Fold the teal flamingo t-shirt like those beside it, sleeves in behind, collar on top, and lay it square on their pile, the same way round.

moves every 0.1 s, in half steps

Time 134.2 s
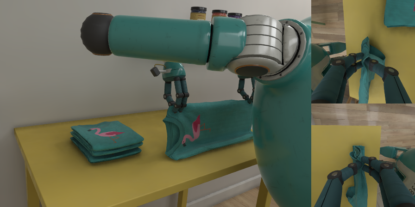C515 R603555500517596476553471420000t500490645i512503646m488503646e665490528 L524555448516596476447529580000t500511645i512495647m488496647e473502400

R518490473494500495500 L518490473493500497500
R517492477493500497500 L516492474494500495500
R512494483495500498500 L511496481
R508496488 L508498488496500498500
L504498495
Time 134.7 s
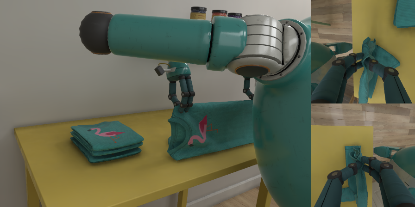C515 R607553495519594472552466422000t500490645i512503646m488503646e667490527 L528553442519594471448534578000t500511645i512495647m488496647e473502399

R501500498
L500500500
hold
hold
hold
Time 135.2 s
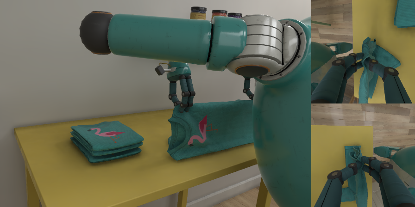C515 R607553495519594472552466422000t500490645i512503646m488503646e667490527 L528553442519594471448534578000t500511645i512495647m488496647e473502399

R502500501
R503500499 L501500498
hold
hold
hold
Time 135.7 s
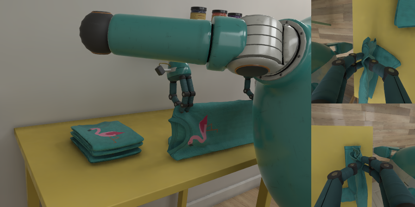C515 R607553495519594472552466422000t500490645i512503646m488503646e668490527 L528553442519594471448534578000t500511645i512495647m488496647e473502399

hold
hold
hold
hold
R498504504498500499500 L498506504
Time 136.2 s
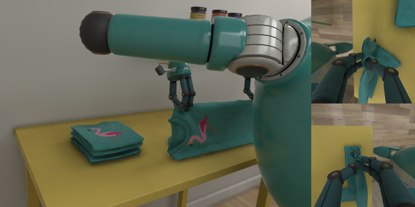C515 R607553495519594472552466422000t500490645i512503646m488503646e668490527 L528553442519594471448534578000t500511645i512495647m488496647e473502399

R497510507496500498500 L497510507499500497500
R494516508497500497500 L493516510497500497500
R492518512497500497500e488504503 L492518512495500498500
R492522514495500496500 L490522513495500498500
R489522515493500497500 L489524515495500496500
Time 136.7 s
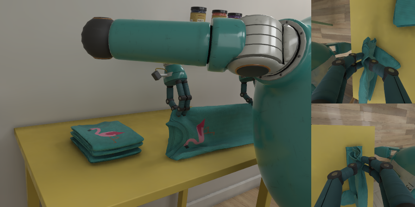C515 R605557497521593469551462423000t500490645i512503646m488503646e665492528 L526557445521593468449538577000t500511645i512495647m488496647e473504401

R489524515494500495500 L488526517494500495500
R490524517495500496500 L490524517493500497500
R490526517495500496500 L490524517495500498500
R489524515495500498500 L488524517495500496500
R489524515495500498500 L486524516495500496500
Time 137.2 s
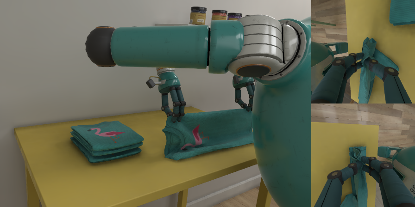C515 R602564502525589463550455426000t500490645i512503646m488503646e660497529 L523564450525589463451545575000t500510645i512495647m488496647e475509405

R491524516495500496500 L488524517495500498500
R490524517495500496500 L489524519495500498500
R488524517495500496500 L489524519495500498500
R488524517495500496500 L488524517495500496500
R489524515495500498500 L488524517495500496500
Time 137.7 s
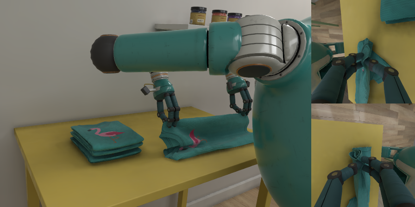C515 R599571506528586458548450428000t500490645i512503646m488503646e655502530 L520571454528586458452550572000t500510645i512495647m488496647e476514409

R490524517495500498500 L487522518495500498500
R490524517495500496500 L487522518495500498500
R488524517495500496500 L487524518495500498500
R488522517495500498500e476512500 L488524517495500498500
R487522518495500498500 L487522518497500497500
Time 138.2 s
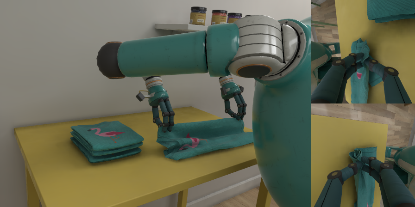C515 R596577511531583454546444431000t500490645i512503646m488503646e649507530 L517577459530583454454555569000t500510645i512495647m488496647e479518415

R487522518497500497500 L487522518497500497500
R488522517497500497500 L487522518495498498500
R487522518497500497500 L487522518495500498500e513504525
R487522518496500498500 L487520520496500498500e512494527
R487522518496500498500 L487520520496500498500e514492528
